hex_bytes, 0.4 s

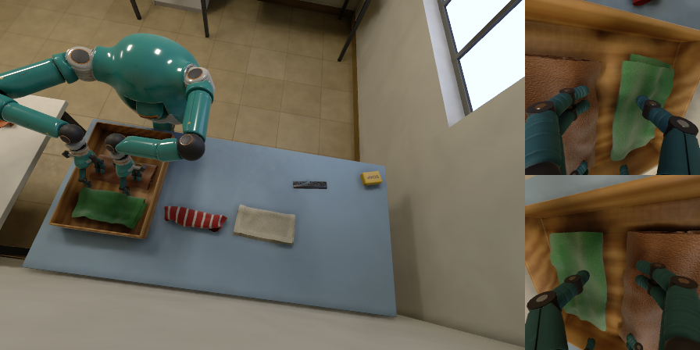R -632 1044 384, -5 93 -36, 11 37 92, 65, tips 0 -42 146, 12 41 147, -12 41 147. L -468 1042 353, -5 93 -37, -12 -37 -92, 66, tips 0 43 146, 12 -41 146, -12 -41 146. Base. Camera 1117, 9 92 38, 99 -10 0

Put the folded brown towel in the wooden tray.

7F68438B18008008007AA8008008008008008008008008008047BF8B58008008007A4800800800800800800800800800800800800
